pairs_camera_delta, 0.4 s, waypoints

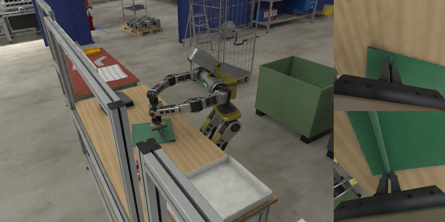R -60 42 2119, 28 81 52, -95 30 5, 9. L -33 175 1895, 28 81 52, -95 30 4, 5. Base. Camera 1977, -6 -86 -51

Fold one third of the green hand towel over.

R: position x=-21 y=+32 z=+17 rotation rx=+0.3 ry=+1.1 rz=-1.8 grip=-1 | L: position x=-20 y=+32 z=+15 rotation rx=+0.3 ry=+1.2 rz=-2.0 grip=-5 | base forward=+0 left=+0 turn_left=+0.0
